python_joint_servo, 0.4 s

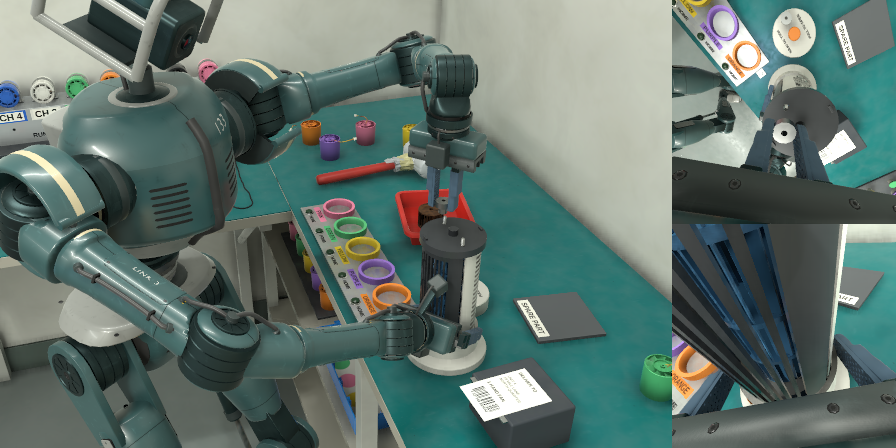R joints 72 -1 -108 68 -36 15 -72, 435 241 62, 0 88 -47, 100 0 0, 107. L joints 104 58 -84 111 -76 104 147, 409 255 290, -1 0 -100, 100 5 -1, 23. Torso joints 405. Base. Camera 867 -685 871, -50 70 -52, 82 57 -2
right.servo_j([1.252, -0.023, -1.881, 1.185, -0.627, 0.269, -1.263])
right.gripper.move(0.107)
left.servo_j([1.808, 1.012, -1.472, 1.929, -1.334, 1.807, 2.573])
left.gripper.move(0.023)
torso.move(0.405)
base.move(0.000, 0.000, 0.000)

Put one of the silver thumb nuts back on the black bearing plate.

right.servo_j([1.254, -0.021, -1.884, 1.186, -0.626, 0.262, -1.258])
right.gripper.move(0.100)
left.servo_j([1.783, 1.055, -1.479, 1.942, -1.360, 1.791, 2.537])
left.gripper.move(0.021)
